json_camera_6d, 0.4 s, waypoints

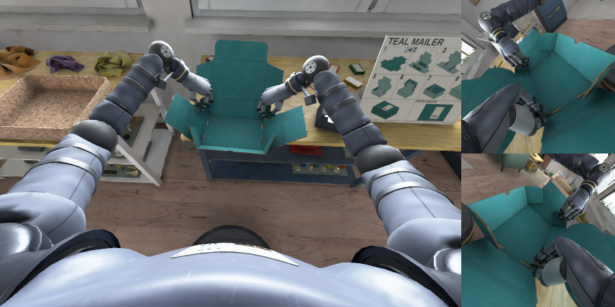R 147 -149 662, 0 49 87, -100 -6 4, 0, tips 15 40 123, 21 53 125, 4 55 124, -13 58 121, -28 55 109. L -108 -186 666, 0 49 87, -100 -7 5, 0, tips 15 -32 124, 22 -45 124, 4 -49 125, -12 -52 122, -27 -51 109. Base. Head 3 59. Camera 1289, 0 -52 -85
{"right": {"position": [0.147, -0.149, 0.662], "rotation": [-0.073, 0.872, -0.485, -0.997, -0.063, 0.038], "gripper": 0.000, "thumb": [0.015, 0.040, 0.123], "index": [0.021, 0.053, 0.125], "middle": [0.004, 0.055, 0.124], "ring": [-0.013, 0.058, 0.121], "little": [-0.028, 0.055, 0.109]}, "left": {"position": [-0.108, -0.186, 0.666], "rotation": [-0.088, 0.867, -0.490, -0.996, -0.074, 0.047], "gripper": 0.000, "thumb": [0.015, -0.032, 0.124], "index": [0.022, -0.045, 0.124], "middle": [0.004, -0.049, 0.125], "ring": [-0.012, -0.052, 0.122], "little": [-0.027, -0.051, 0.109]}, "base": [0.000, 0.000, 0.000], "head": [0.054, 1.023]}

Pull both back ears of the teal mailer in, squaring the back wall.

{"right": {"position": [0.123, -0.137, 0.670], "rotation": [-0.231, 0.881, -0.413, -0.973, -0.208, 0.100], "gripper": 0.000, "thumb": [0.017, 0.053, 0.119], "index": [0.020, 0.044, 0.122], "middle": [0.004, 0.054, 0.123], "ring": [-0.013, 0.057, 0.120], "little": [-0.028, 0.054, 0.109]}, "left": {"position": [-0.103, -0.168, 0.665], "rotation": [0.074, 0.898, -0.433, -0.997, 0.071, -0.024], "gripper": 0.000, "thumb": [0.016, -0.048, 0.120], "index": [0.020, -0.040, 0.121], "middle": [0.004, -0.045, 0.123], "ring": [-0.012, -0.048, 0.121], "little": [-0.027, -0.049, 0.109]}, "base": [0.000, 0.000, 0.000], "head": [0.053, 1.023]}
